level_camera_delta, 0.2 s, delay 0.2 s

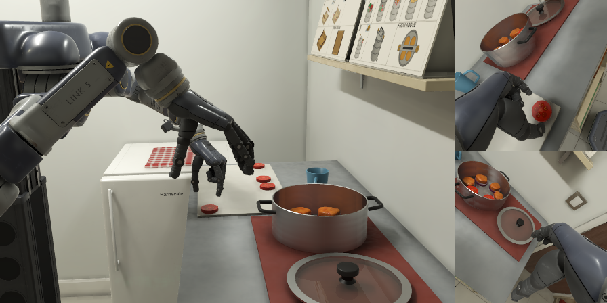R -34 219 739, 0 100 0, 98 0 22, 96, tips 15 -12 123, 21 106 124, 4 106 125, -13 107 122, -28 104 102. L -66 422 1214, -9 98 -15, -84 0 54, 39, tips 14 -10 124, 15 -84 126, 6 -44 74, -10 -41 66, -21 -39 60. Base. Camera 490, -1 25 97, 100 2 0

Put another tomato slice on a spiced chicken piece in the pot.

R500500500500500500500t500500500 L507538496500500500494t501495500i500504500m500500500l500500500 B500500500
